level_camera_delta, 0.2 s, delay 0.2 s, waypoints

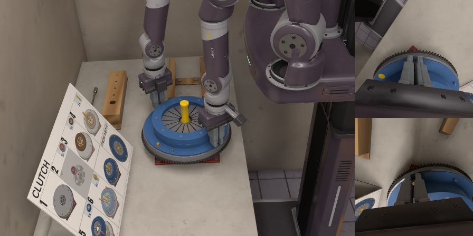R -116 934 1171, 0 100 0, 87 0 50, 10. L 61 935 988, -1 100 1, -86 0 -52, 9. Base. Camera 1023, -4 65 76, 100 6 0

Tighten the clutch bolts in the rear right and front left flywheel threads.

R502500502500528500490 L497500498499529500491 B500500499
